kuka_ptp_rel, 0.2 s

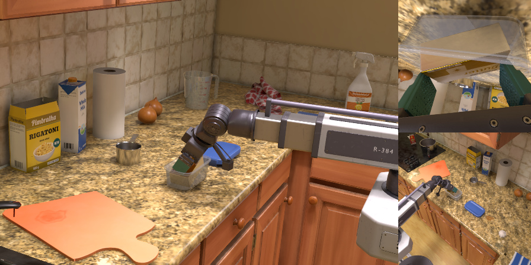R joints -9 65 49 -23 -60 10, 656 36 78, 55 -26 -80, 0 95 -30, 90. Torso joints 667. Base. Camera 17 1394 649, 39 -87 -31, -90 -43 7

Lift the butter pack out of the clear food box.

PTP_REL {A1 -0.53, A2 0.5, A3 0.5, A4 -2.15, A5 -0.85, A6 0.29}
GRIP(84.7)
